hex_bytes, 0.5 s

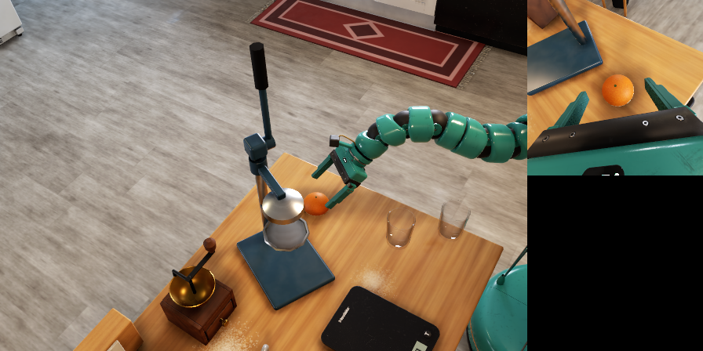R 60 1081 899, -68 71 -19, -26 0 96, 100. Camera 1142, -7 75 66, 100 9 0

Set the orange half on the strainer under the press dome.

7307EC97E7F8A627F6254
